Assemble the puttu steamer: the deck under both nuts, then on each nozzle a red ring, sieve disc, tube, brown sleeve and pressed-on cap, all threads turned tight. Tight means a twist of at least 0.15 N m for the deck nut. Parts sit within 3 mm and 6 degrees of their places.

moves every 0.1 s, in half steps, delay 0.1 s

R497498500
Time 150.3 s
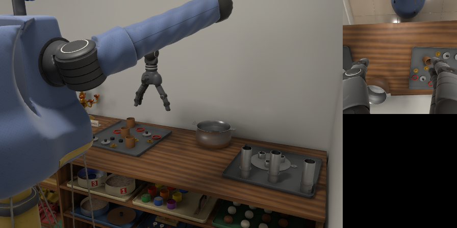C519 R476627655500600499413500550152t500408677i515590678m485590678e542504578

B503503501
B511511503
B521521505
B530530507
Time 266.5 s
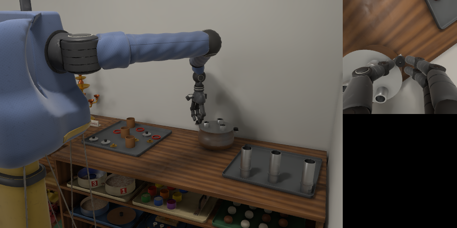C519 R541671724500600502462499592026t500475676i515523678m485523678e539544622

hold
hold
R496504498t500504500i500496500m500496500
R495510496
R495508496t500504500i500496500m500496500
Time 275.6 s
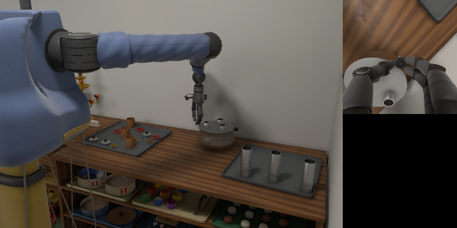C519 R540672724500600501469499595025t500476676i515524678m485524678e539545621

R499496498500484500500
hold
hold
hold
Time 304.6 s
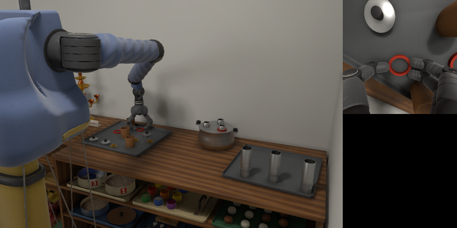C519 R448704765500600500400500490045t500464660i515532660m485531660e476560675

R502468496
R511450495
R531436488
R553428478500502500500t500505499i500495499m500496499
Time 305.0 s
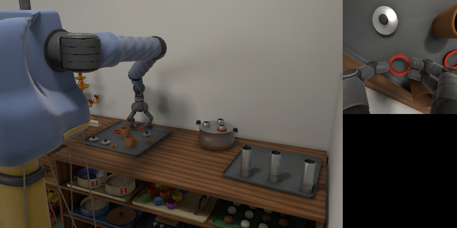C519 R453693763500600501400500490045t500464660i515532660m485531660e482553673

R580428471500506500500e564448468
R599436462498506501500
R608446458498508501500
R611456459498508501500
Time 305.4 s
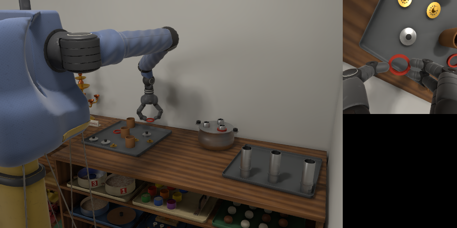C519 R474681756500600501400500496044t500464660i515531660m485530660e498542664

R614462459497508500500e563474457
R615464458499508498500e556478454
R614468456499510498500e555484453
R616472455500510500500e552486452
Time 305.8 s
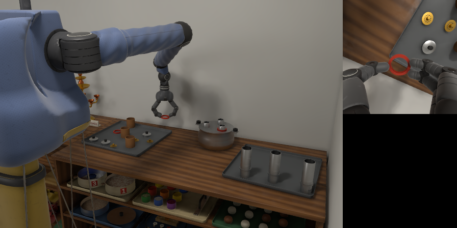C519 R496675748500600501400500501044t500464660i515531660m485530660e513536652

R617472457500510500500
R617472457499510498500
R615472458499510498500
R615472458500510500500e543512451
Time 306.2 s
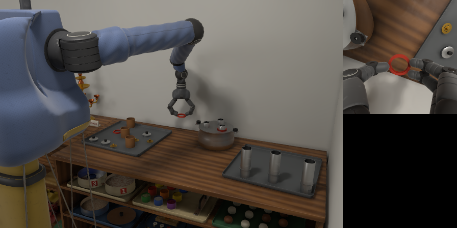C519 R522670739500600500400500509044t500464660i515531660m485530660e524533640

R616472455500510500500e540520453
R616474455499510498500e530512463
R615472458499510498500e522502472
R613474457499508498500e518500474
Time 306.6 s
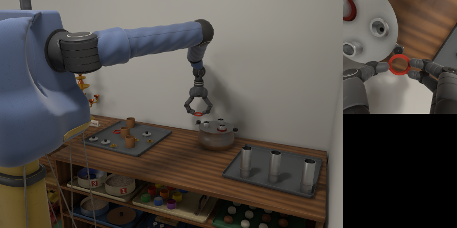C519 R550664729500600500401500517044t500464660i515531660m485530660e533533630

R608478458499508498500e516506478
R599486462499506498500e512522486
R581496468499504498500e510534493
R561510475499504498500
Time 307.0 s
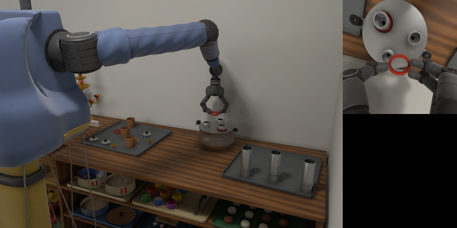C519 R569662722500600500402500520044t500464660i515531660m485530660e537535624

R534518485
R512524493
R500514497
hold
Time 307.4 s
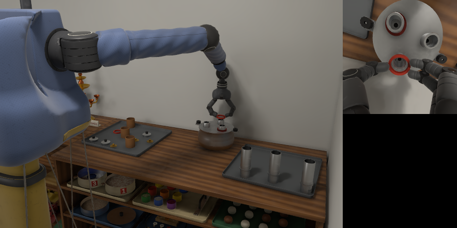C519 R574667721500600500402500521044t500464660i515531660m485530660e537539625

R496496498502500499500
hold
hold
hold
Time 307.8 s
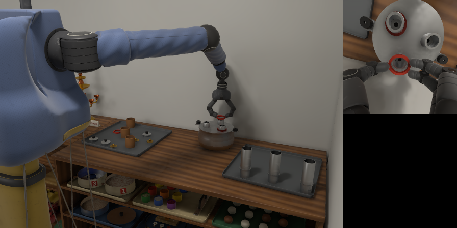C519 R574667721500600500402500521044t500464660i515531660m485530660e537539624

hold
hold
R494496499
hold
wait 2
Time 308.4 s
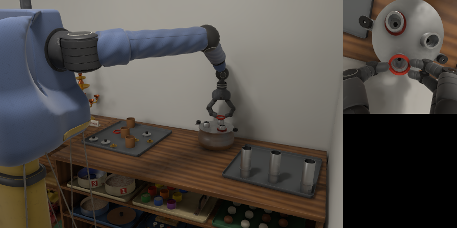C519 R574667721500600500402500521044t500464660i515531660m485530660e537539624

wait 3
R499498498
R499502498
R497506500
R497508500
R496510498
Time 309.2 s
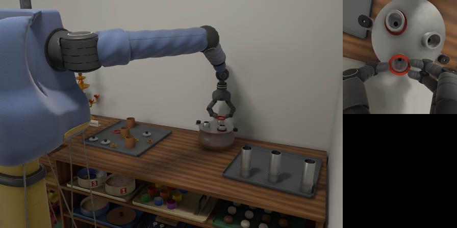C519 R574669721500600500402500521044t500464660i515531660m485530660e537540625

R496512498
R496516498
R497518500
R497518500
